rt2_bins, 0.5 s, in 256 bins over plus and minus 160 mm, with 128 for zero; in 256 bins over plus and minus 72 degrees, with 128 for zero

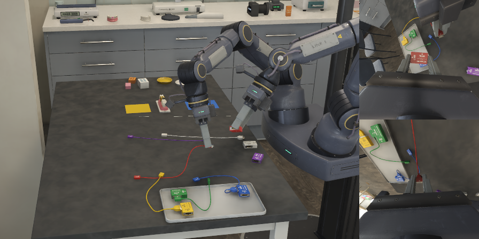R 539 157 923, -13 32 -94, -30 -92 -27, 18. L 480 242 1010, 59 9 -80, -56 -67 -49, 44. Camera 1090 1427 1616, -31 -86 -41, -94 34 1

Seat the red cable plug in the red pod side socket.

0 169 125 151 154 130 109 254 177 93 98 129 128 128 175
